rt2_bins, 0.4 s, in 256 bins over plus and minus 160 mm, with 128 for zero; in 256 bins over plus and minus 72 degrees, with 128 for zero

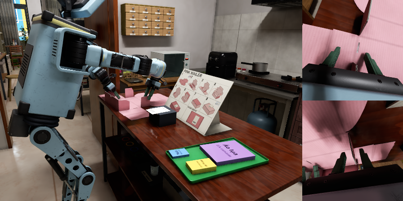R 531 -88 69, -44 4 -90, -6 -100 -2, 38. L 431 173 25, 54 -3 -84, -5 -100 1, 68. Base. Camera -236 -1184 481, 56 77 -31, 81 -58 2

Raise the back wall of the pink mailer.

0 138 128 118 128 129 128 255 128 128 128 128 128 128 97 128 128 128
